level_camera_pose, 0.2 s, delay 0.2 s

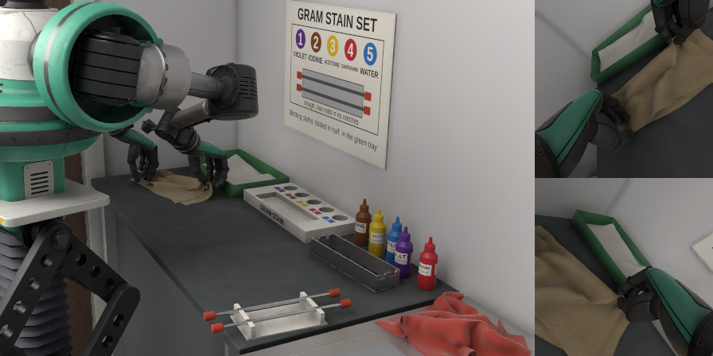R -141 544 1639, 11 99 9, 60 -14 78, 0, tips 18 49 120, 24 60 125, 4 53 124, -12 52 122, -27 54 109. L -317 555 1726, -3 100 -3, -78 -5 -62, 14, tips 15 -33 124, 21 -61 126, 4 -62 125, -13 -62 122, -28 -64 109. Base. Camera 1422, 0 31 95, 100 -1 0
R465636660511599509560486578000t500500500i500500500m500500500r500500500l500500500 L421639682497600497422495438014t500500500i500500500m500500500r500500500l500500500 B500500500

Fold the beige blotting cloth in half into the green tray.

Rt501521488i496481492m500495497 L419639677497600496427495432014m501501500
